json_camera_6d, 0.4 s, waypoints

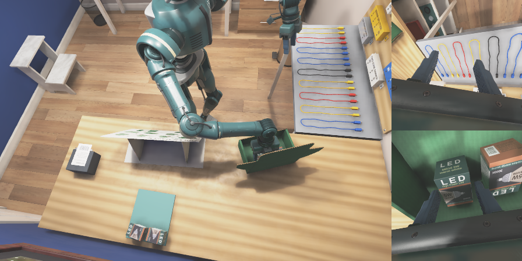R 314 126 975, 16 65 74, 98 -19 -4, 60. L 440 -390 978, 30 64 71, 61 -70 38, 62. Base. Camera 1035, -11 -40 -91
{"right": {"position": [0.314, 0.126, 0.975], "rotation": [-0.117, -0.735, 0.668, 0.980, -0.193, -0.040], "gripper": 0.060}, "left": {"position": [0.440, -0.390, 0.978], "rotation": [-0.734, -0.320, 0.599, 0.611, -0.696, 0.377], "gripper": 0.062}, "base": [0.000, 0.000, 0.000]}

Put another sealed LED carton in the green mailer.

{"right": {"position": [0.267, 0.074, 0.910], "rotation": [-0.101, -0.733, 0.673, 0.983, -0.176, -0.043], "gripper": 0.081}, "left": {"position": [0.440, -0.391, 0.978], "rotation": [-0.734, -0.320, 0.599, 0.611, -0.696, 0.377], "gripper": 0.062}, "base": [0.000, 0.000, 0.000]}
